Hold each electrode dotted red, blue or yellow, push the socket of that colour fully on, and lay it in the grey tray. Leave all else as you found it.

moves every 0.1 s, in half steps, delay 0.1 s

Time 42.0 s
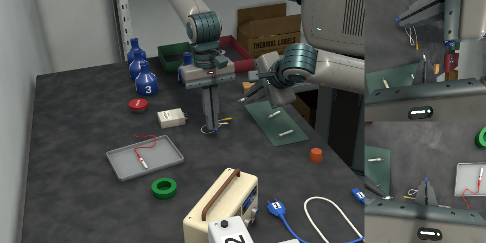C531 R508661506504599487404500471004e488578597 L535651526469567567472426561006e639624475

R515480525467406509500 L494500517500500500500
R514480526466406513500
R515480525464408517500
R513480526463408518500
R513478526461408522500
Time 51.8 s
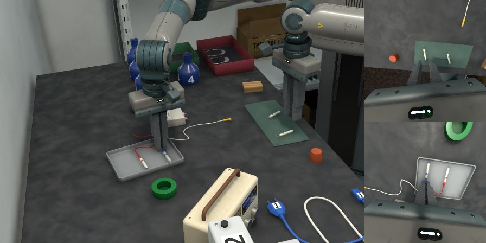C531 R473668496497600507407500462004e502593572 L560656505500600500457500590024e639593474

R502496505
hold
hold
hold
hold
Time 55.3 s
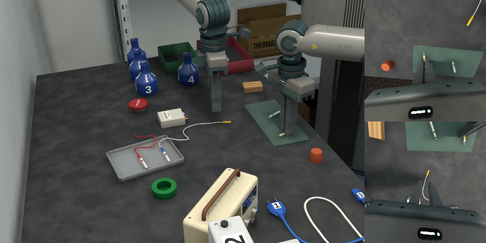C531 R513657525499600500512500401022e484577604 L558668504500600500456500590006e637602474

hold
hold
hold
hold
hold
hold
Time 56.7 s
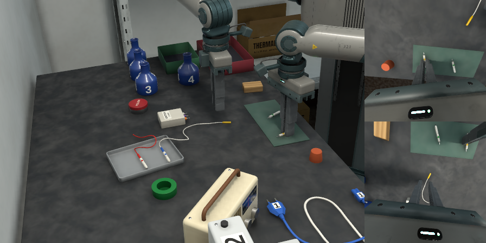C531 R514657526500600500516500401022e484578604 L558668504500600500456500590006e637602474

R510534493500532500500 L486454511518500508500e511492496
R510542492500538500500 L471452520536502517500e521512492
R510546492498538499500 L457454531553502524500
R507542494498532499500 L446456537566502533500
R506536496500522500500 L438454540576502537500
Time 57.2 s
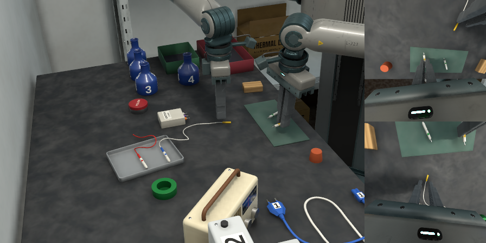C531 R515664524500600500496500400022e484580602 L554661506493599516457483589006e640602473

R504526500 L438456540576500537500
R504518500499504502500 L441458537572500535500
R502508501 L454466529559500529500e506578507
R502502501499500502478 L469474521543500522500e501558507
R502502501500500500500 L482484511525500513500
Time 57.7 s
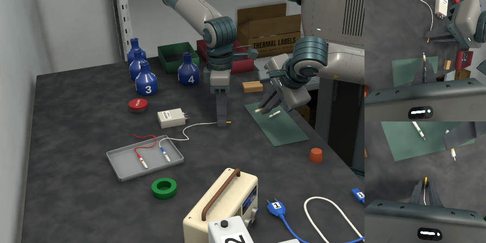C531 R516669524500600500486500401022e484583601 L542653514473576560468435568006e644619473

R502502501 L492490507
hold
hold
hold
hold
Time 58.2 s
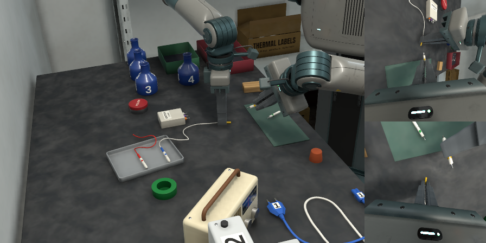C531 R516669524500600500486500401004e484583601 L540651515469567567472426561006e644623473

R502490501
R502478501498498499500
R501460498491492496500
R500446496481482494500e485484544 L501498503
R495444491463466490500 L496498514
R495446487449452486500 L489498528
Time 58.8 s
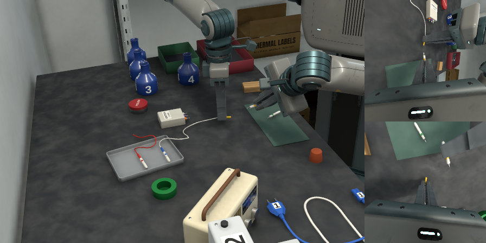C531 R516663523502600494491494401004e483581604 L540651515469567567472426561006e644623473

R492448483438442487500 L479500552
R494450484432440489500 L470500570
R498454486433446493500 L470500570
R504458491442454498500 L476498557
R514470498459470499500 L486496535
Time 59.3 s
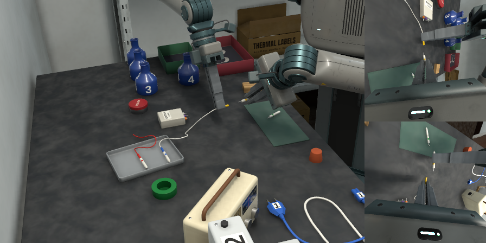C531 R515653520520587455528451417004e474590630 L534651527469567567471426561006e638624476

R524480505476482500500
R525490507
R521496507496496500500
R515498507
hold
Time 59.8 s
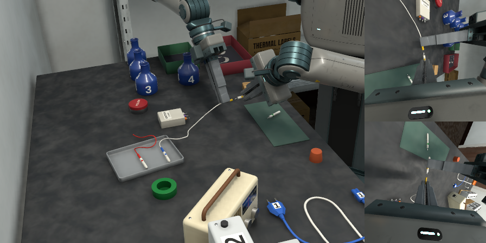C531 R518651521524582448534443426004e473593636 L533651529469567567472426561006e637624476

hold
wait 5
R504498500 L504498500
hold
hold
L503498499
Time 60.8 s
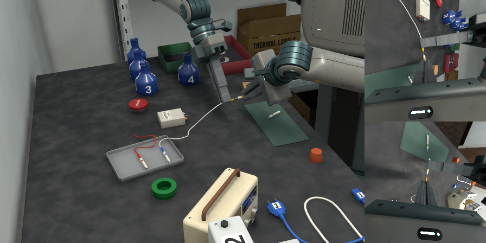C531 R519651521524582448534442426004e473593636 L533651529469567567472426561006e637624476

hold
R503498499499498502500
R506496501
R508496502498498504500
R514496504
R516498507
R518498508e501494498
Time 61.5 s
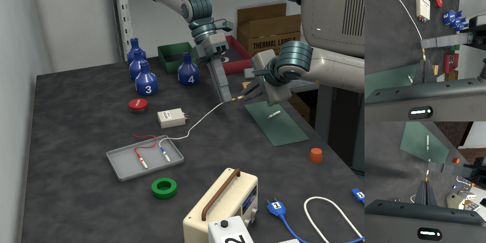C531 R520651521524582448536442427004e473593635 L533651528469567567472426561006e637624476

R522498510e501492498 Le500498500
R524498511
R526498510
R524498509
hold
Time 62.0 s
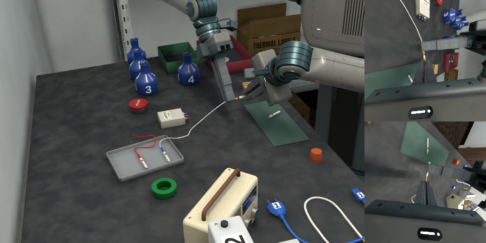C531 R522651522522582447536443427004e473591636 L534651529470567568472426561006e637623476

R515498505
hold
L495498498
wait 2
R508498502
R504498500
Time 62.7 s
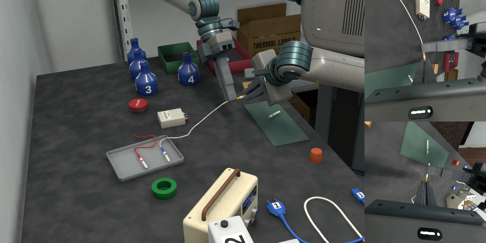C531 R523651523522582447536443426004e473591636 L534651529470567568472426561006e637623476

R499498497
R495498496
hold
hold
hold
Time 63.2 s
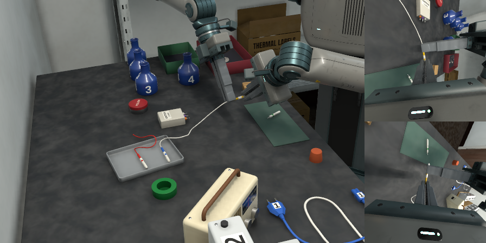C531 R522651522524582448536442427004e473592636 L533651528469567567472426561006e637623476

hold
hold
L504498502502500501518
hold
hold
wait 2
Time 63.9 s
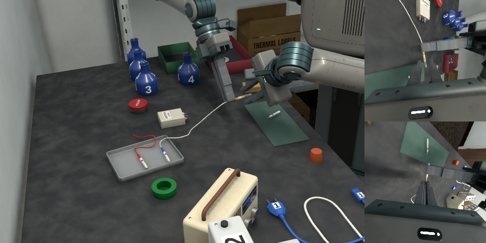C531 R522651522524582448536442427004e473592636 L533651529469567568472425560024e638624476

hold
R500496500
R495496498 L503494497
R485494493 L505488494
R468492483503506497500 L509474484
R448492474509514495500 L514460474
R429496463520532489500 L518446464
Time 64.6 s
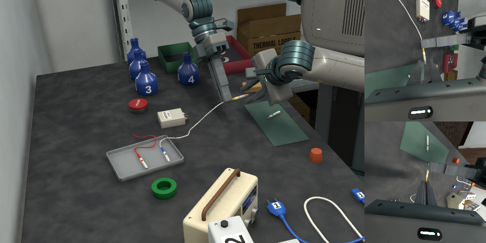C531 R518650520524582448535443426004e473592635 L534649527469567568472425560024e638623476

R417504456531550485500e511478437 L521440459e511462490
R410510452537568482500e518470418 L524438458
R404512450541578482500 L521440459
R402514449542586484500 L519450467
R402514449542588486500 L513462477
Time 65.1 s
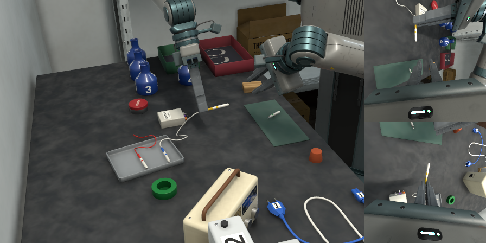C531 R501652511516590460496460408004e475588624 L538638519468567568472425560024e641616474

R402514449540590490500 L508478486
R402512449537592495500
R403512452536594499500
R403512452532594502500
R411514455528588506500
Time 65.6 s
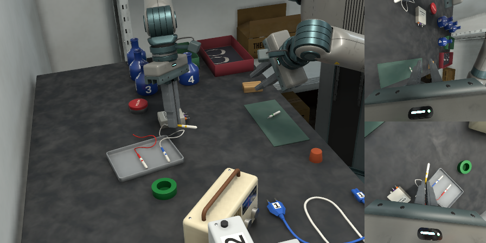C531 R481655501504598480439487422004e483584602 L539635517469567568472425560024e641614473

R418516458524580509500
R434526467520566509500
R452540476514550508500
R471548487508532506500
R485550495
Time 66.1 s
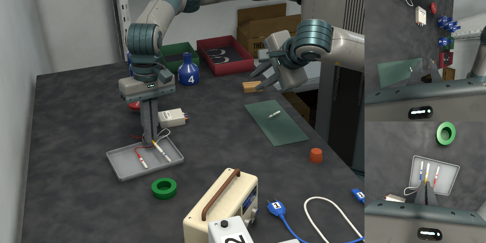C531 R467661493495600496410494458004e497589578 L539635517469567568472425560024e642614473

R494540499
R499528502
hold
R503504503
hold
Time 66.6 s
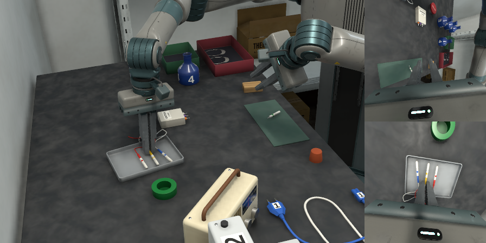C531 R466667492494600497408493462004e500594574 L539635517469567568472425560024e642614473

hold
hold
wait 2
R502498505 L500498504
hold
hold
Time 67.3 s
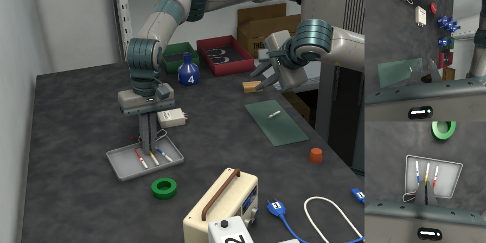C531 R466668492494600497408493462004e500594575 L539635517469567568472425560024e642614473

hold
hold
R503496503500500500512
hold
R501498503
R501498503
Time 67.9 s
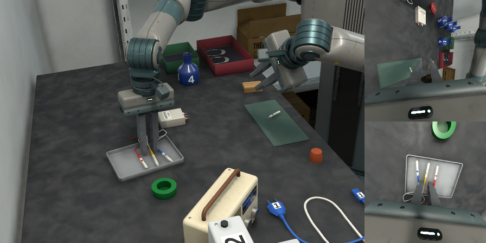C531 R466667493494600497408493462016e499594575 L538635517469567568472425560024e641614473

hold
R501496503
R501488503
R501472503
R505452504500500500540
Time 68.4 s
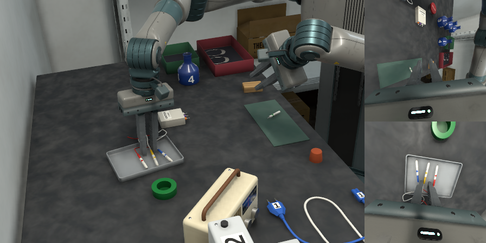C531 R465667493494600497408493462016e500594575 L538635517469567568472425560024e641614473

R511428509500500500540
R522408519499500502532
R535398529e488428532
R543398535
R541418532
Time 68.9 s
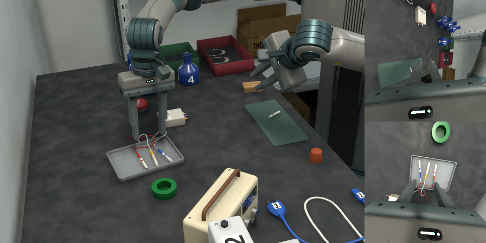C531 R468654494493600497408493462060e498585578 L538635517469567568472425560024e641614473

R530442525
R518468515
R509484509
hold
hold
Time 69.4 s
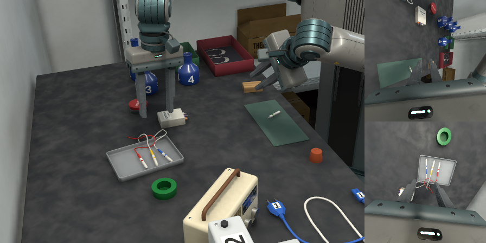C531 R473643499493600497408492462060e496576585 L538635517469567568472425560024e641614473

hold
hold
hold
hold
hold
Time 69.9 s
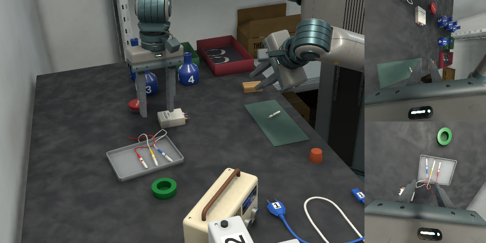C531 R473642499493600497408493462060e496576585 L538635517469567568472425560024e641614473

hold
hold
hold
hold
hold
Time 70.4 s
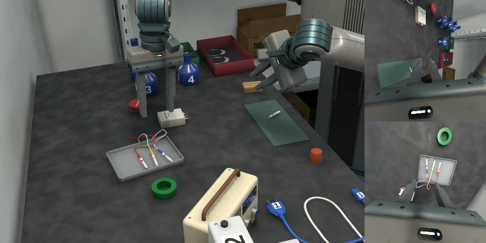C531 R473642499493600497408493462060e496576585 L538635517469567568472425560024e641614473

hold
hold
hold
hold
hold
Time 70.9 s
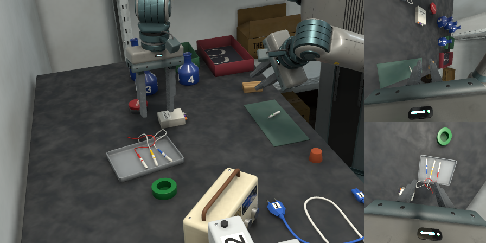C531 R473643499493600497408493462060e496576585 L538635517469567568472425560024e641614473

done
